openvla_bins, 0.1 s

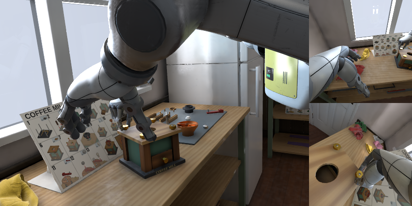R -115 88 1064, 8 97 23, -54 24 -81, 15, tips 15 28 134, 17 70 135, 7 49 68, -11 47 60. L -64 37 445, 15 71 68, 95 9 -31, 104, tips 9 10 133, 25 -112 135, 6 -113 135, -11 -113 131. Base. Camera 473, -8 -97 -23

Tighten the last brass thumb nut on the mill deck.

128 128 128 125 85 117 48 128 127 128 128 128 128 128 128 128 128 128 128 128 128 128 128 128 128 255 128 128 128 128 128 128 128 128 128 128 128 128 128 128 128
